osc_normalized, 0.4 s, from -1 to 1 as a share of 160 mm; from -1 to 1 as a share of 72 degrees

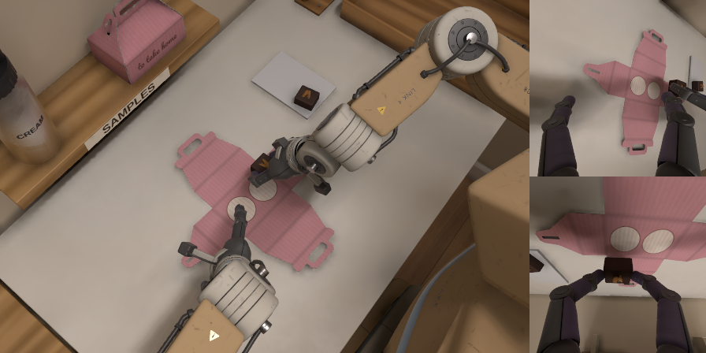R 485 -20 80, 50 1 -86, -2 100 0, 37, tips 0 -27 146, 0 27 146. L 427 161 99, 48 -29 -83, 22 -87 44, 126, tips 0 74 146, 0 -73 147. Base. Camera 184 349 1003, 28 -34 -90, -75 -66 2

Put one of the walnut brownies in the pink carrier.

[-0.035, 0.066, -0.252, -0.001, 0.000, -0.018, 0.64, 0.000, 0.000, 0.000, 0.000, 0.000, 0.000, 0.249, 0.095, 0.034, -0.197, 0.126, 0.337, -1.00, 0.000, 0.000, 0.000, 0.000, 0.000, 0.000, 0.000, 0.000, 0.000]
